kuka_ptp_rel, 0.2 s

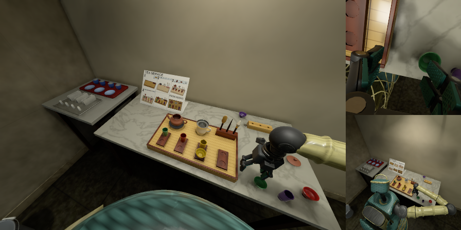R joints 109 64 68 141 -88 -80 79, 475 -223 114, 0 1 -100, -6 -100 -1, 74. Torso joints 620. Base. Camera 128 31 655, 69 28 -67, 38 -93 0

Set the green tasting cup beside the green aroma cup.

PTP_REL {A1 0.33, A2 5.34, A3 -2.48, A4 -0.33, A5 -1.79, A6 -0.46, A7 -4.14}
